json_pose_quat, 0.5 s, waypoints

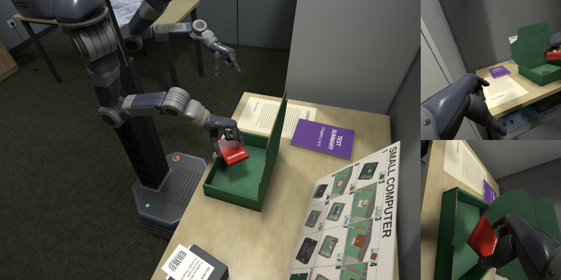R 448 -181 126, 42 -32 -85, 66 75 5, 48, tips 16 3 125, 16 88 126, 6 45 63, -10 43 56, -22 42 51. L 294 226 131, 32 -48 -82, -93 2 -38, 71, tips 15 12 123, 15 -104 124, 6 -44 75, -10 -40 67, -21 -39 59. Base. Camera 654 -724 786, -31 61 -73, 93 37 -9
{"right": {"position": [0.448, -0.181, 0.126], "rotation": [0.265, 0.347, 0.896, -0.076], "gripper": 0.048, "thumb": [0.016, 0.003, 0.125], "index": [0.016, 0.088, 0.126], "middle": [0.006, 0.045, 0.063], "ring": [-0.010, 0.043, 0.056], "little": [-0.022, 0.042, 0.051]}, "left": {"position": [0.294, 0.226, 0.131], "rotation": [0.040, 0.633, -0.713, 0.299], "gripper": 0.071, "thumb": [0.015, 0.012, 0.123], "index": [0.015, -0.104, 0.124], "middle": [0.006, -0.044, 0.075], "ring": [-0.010, -0.040, 0.067], "little": [-0.021, -0.039, 0.059]}, "base": [0.000, 0.000, 0.000]}

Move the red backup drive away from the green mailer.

{"right": {"position": [0.438, -0.325, 0.127], "rotation": [0.239, 0.562, 0.779, -0.143], "gripper": 0.033, "thumb": [0.016, 0.023, 0.124], "index": [0.017, 0.068, 0.125]}, "left": {"index": [0.015, -0.106, 0.124], "ring": [-0.010, -0.040, 0.066], "little": [-0.021, -0.039, 0.060]}}
